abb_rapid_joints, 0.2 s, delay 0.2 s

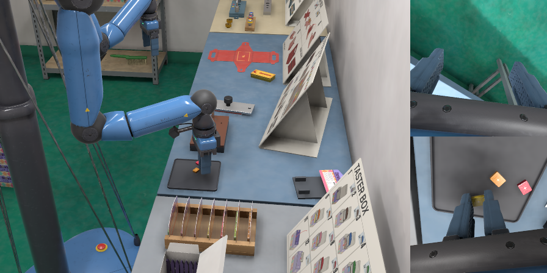R joints 9 -10 111 0 -101 -1, 368 -262 37, 0 0 -100, 14 99 0, 18. L joints 34 16 99 0 -115 -34, 445 457 135, 0 0 -100, 0 100 0, 94. Torso joints 755. Base. Camera -133 -1442 965, 33 78 -54, 92 -40 -1
T_ROB_R: MoveAbsJ [9.2,-10.1,111.2,0.1,-101.0,-1.2], vmax, fine, tool0;
T_ROB_R: g_MoveTo 17.9;
T_ROB_L: MoveAbsJ [33.5,15.6,98.9,0.0,-114.5,-33.5], vmax, fine, tool0;
T_ROB_L: g_MoveTo 94.0;
Set_torso [755.0];
Set_base [0.0,0.0,0.0];

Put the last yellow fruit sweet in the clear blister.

T_ROB_R: MoveAbsJ [2.8,-9.5,113.3,0.0,-103.6,22.0], vmax, fine, tool0;
T_ROB_R: g_MoveTo 14.9;
Set_base [0.0,0.1,0.0];
